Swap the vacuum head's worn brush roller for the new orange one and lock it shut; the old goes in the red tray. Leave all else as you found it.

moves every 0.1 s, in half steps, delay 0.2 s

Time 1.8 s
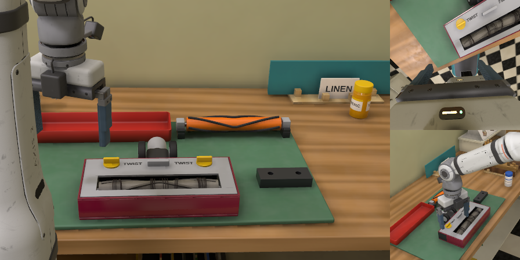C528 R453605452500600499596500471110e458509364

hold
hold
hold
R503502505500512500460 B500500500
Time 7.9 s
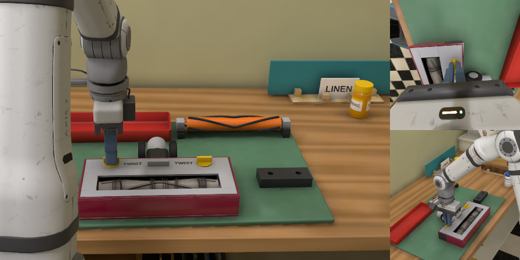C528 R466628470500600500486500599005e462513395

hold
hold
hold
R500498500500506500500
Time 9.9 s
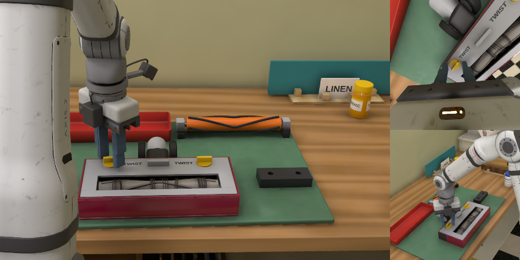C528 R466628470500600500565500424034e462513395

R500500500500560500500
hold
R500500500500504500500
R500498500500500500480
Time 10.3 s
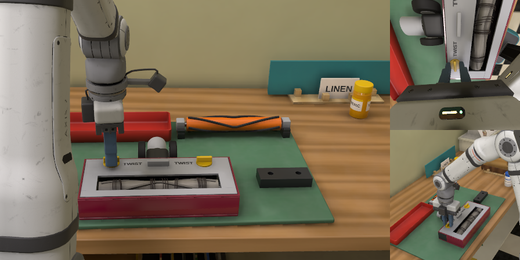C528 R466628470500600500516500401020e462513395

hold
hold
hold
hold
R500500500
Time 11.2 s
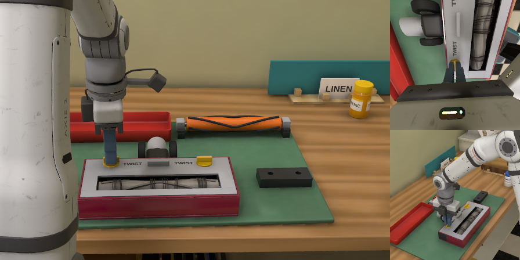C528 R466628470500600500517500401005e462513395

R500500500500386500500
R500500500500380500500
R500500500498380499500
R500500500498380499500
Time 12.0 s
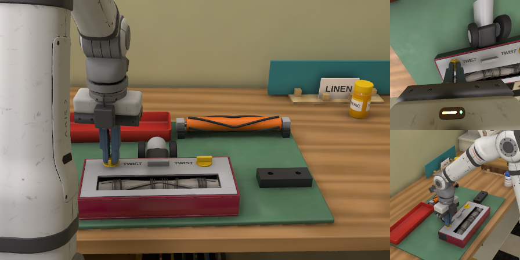C528 R466627470500600500600500505005e462513395

R499500502500378497500
R497500500500378497500
R497500500500380500500
R497500500498384499500
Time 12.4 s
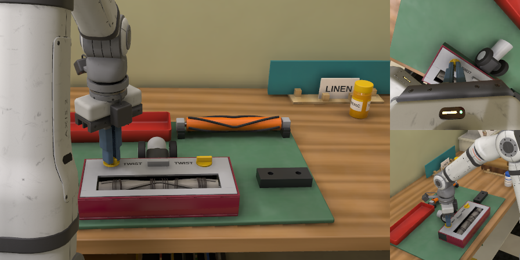C528 R466627470500600500555500584005e462513394

R497500500498396499500
R497496500500434500500
R498494499500472500500
hold
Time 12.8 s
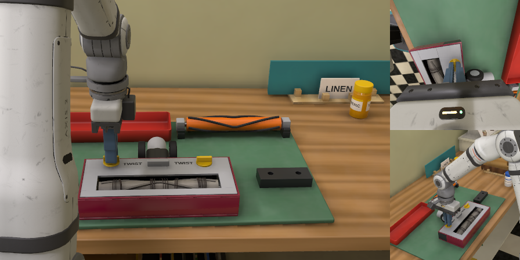C528 R466627470500600500490500599005e462513395

hold
hold
R500486500
R502468501500502500500
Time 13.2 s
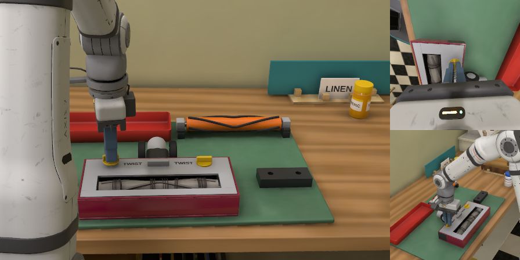C528 R466626470500600500477500597005e462513394

R513452500500510500500
R532448502500520500500
R565462505500540500500
R593484508500556500500
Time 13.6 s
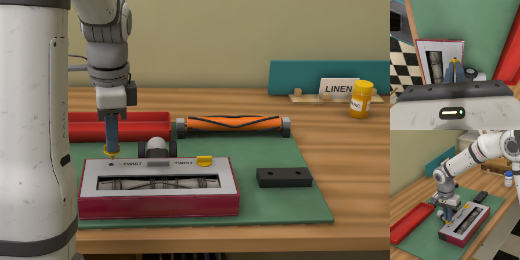C528 R467620470500600500482500598005e462512391

R612500507500568500500
R618506509500572500500
R618506509501574498500
R619506510500574497500
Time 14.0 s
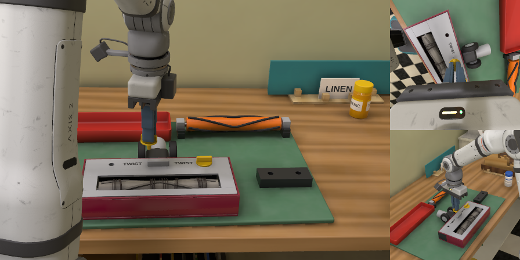C528 R489617472499600500527500596005e468513393

R619506508500574497500
R619506508500572500500
R618508509500572500500
R619506510500574500500
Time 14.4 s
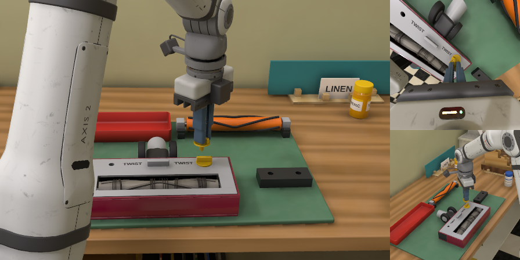C528 R513618474500600500571500570005e477516399

R618506509501574498500
R618506509501572498500
R611506509501568498500
R599506507500560500500
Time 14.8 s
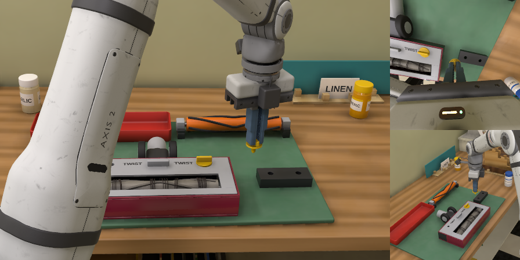C528 R534619476499600500595500532005e486520404

R573502504500546500500
R546500503500530500500
R520500503
hold
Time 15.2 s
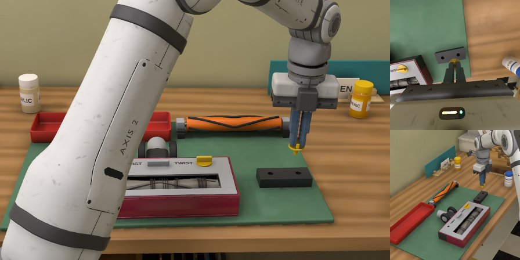C528 R553620477499600500600501493005e498527409

R500500500500500497500
hold
R500500500500500500500
R500504500
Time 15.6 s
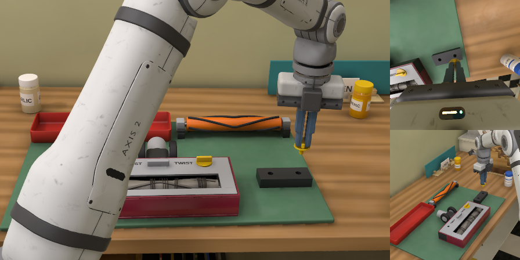C528 R553620478500600500600500491005e498528410

R500514500
R500528500
R500542500
R500546500
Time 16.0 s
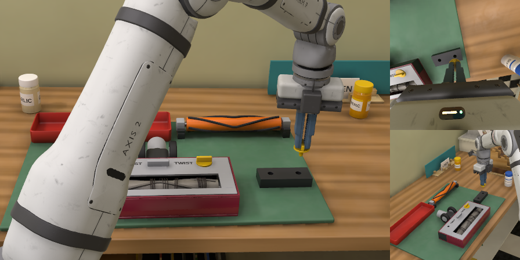C528 R553622478500600500600500491005e498528410

R500540500
R500530500
R500526500
R500522500
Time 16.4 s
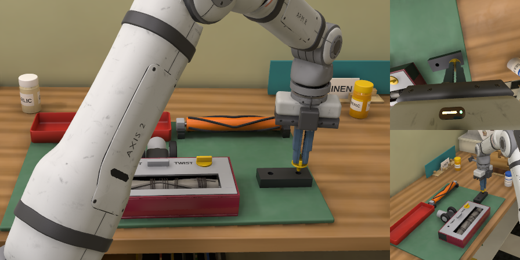C528 R553631478500600500600500491005e501530413

R500516500
R500510500500500500513
hold
hold
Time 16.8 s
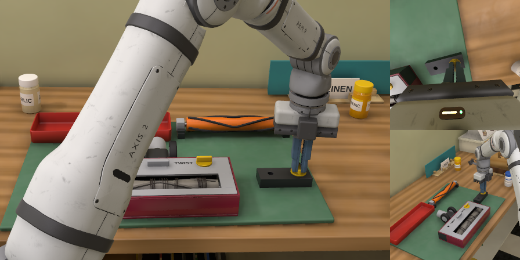C528 R553635478500600500600500491005e501531414

hold
hold
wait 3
R500486500
R498470499
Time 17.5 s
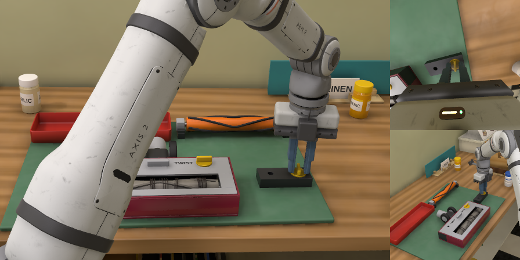C528 R553635478500600500600500491018e501532414

R493448499500506500500
R483434499500516500500
R464438497500532500500
R447454493500546500500
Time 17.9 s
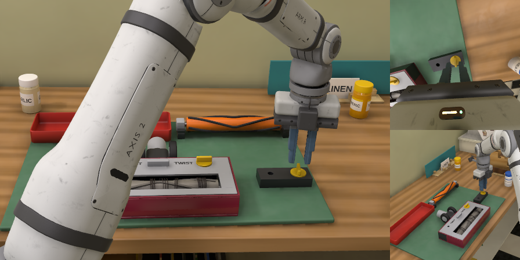C528 R553628478500600500599500488018e500530412

R427476493500562500500
R417490493502574501500
R409496492502580501500
R409498492502580501500
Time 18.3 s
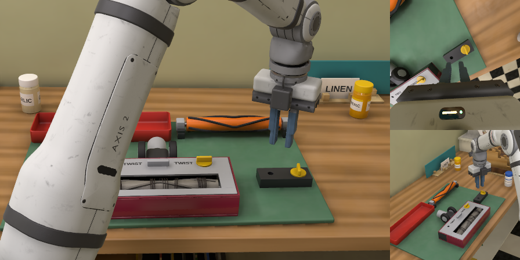C528 R541620477500600500589500455018e492524407

R409500492500580500500
R411500490500580500500
R415500491502576501500
R425500492502568501500
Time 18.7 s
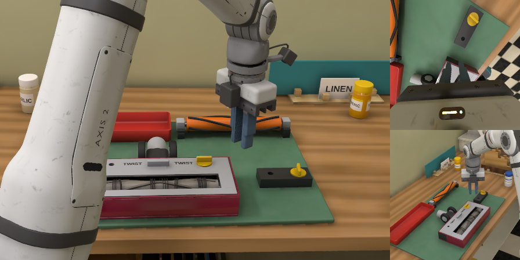C528 R520620475501600500546500411018e481518401

R445500495500550503500
R466500498500532503500
R483500499499516502500
R494500498500506500500
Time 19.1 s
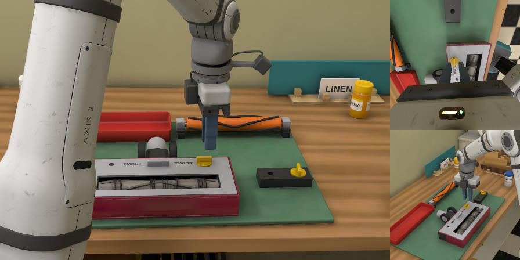C528 R509619473500600500513500401018e476516398

hold
hold
hold
R500512503
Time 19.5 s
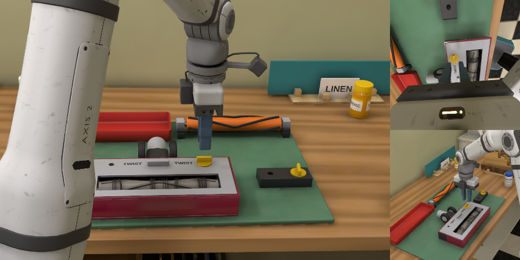C528 R508620473500600500508500400018e475515398

R502524504500498500500
R502536504
R500538503
R500530500
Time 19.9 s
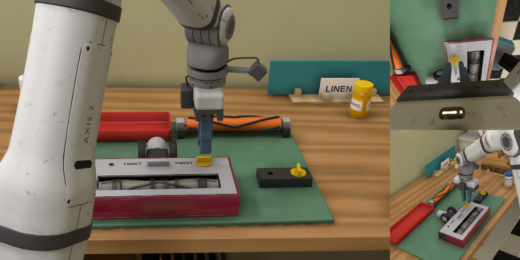C528 R508623474500600500509500400018e476516399

R500518500
R500508500
hold
hold
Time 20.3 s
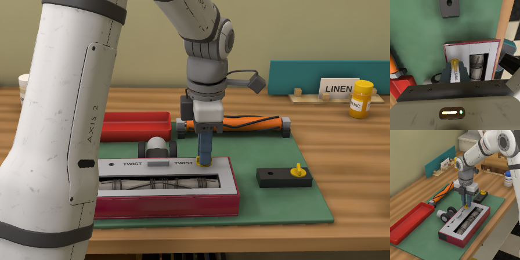C528 R508628474500600500509500400018e477517402

R500498500500500500482
hold
hold
hold
R500500500
